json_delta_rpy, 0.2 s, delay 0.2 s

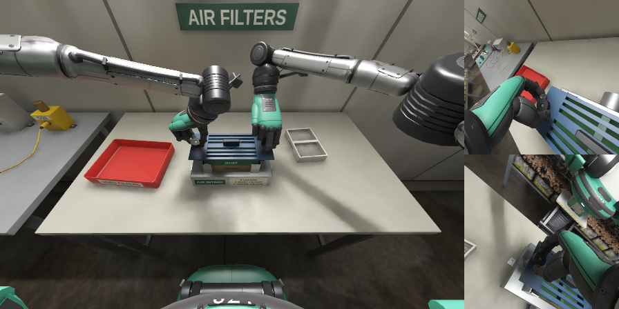R 478 -108 941, 0 0 -100, -100 -7 0, 24, tips 15 27 124, 23 66 125, 5 65 125, -10 43 56, -22 42 51. L 481 107 943, 2 0 -100, -52 -85 -1, 23, tips 15 -26 124, 24 -63 124, 6 -66 125, -10 -43 56, -22 -41 51. Base. Head 0 41. Camera 145 -1 1274, 65 0 -76, 0 -100 0

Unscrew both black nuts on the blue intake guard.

{"right": {"position": {"x": -0.4, "y": 0.0, "z": -0.2}, "rotation": {"roll": 0.0, "pitch": 0.1, "yaw": 0.2}, "grip": 0.28, "thumb": {"thumb_x": -0.5, "thumb_y": -4.3, "thumb_z": 1.0}, "index": {"index_x": 0.1, "index_y": 2.5, "index_z": 0.5}, "middle": {"middle_x": 0.1, "middle_y": 2.0, "middle_z": 0.5}}, "left": {"position": {"x": 0.0, "y": -0.6, "z": 0.1}, "rotation": {"roll": 0.0, "pitch": 0.3, "yaw": 0.2}, "grip": 0.27, "thumb": {"thumb_x": 0.0, "thumb_y": 5.0, "thumb_z": -0.2}, "index": {"index_x": 0.6, "index_y": -2.9, "index_z": 0.3}, "middle": {"middle_x": 0.4, "middle_y": -2.7, "middle_z": 0.3}}}
